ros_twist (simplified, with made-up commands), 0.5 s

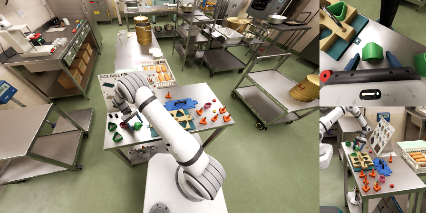R 382 341 18, -40 -50 -77, -79 62 0, 79. Camera -1 154 735, 62 3 -78, 5 -100 0

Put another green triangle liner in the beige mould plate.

twist: {linear: {x: 0.000, y: 0.000, z: 0.003}, angular: {x: 0.00, y: -0.01, z: 0.00}}
gripper: {position: 0.059}
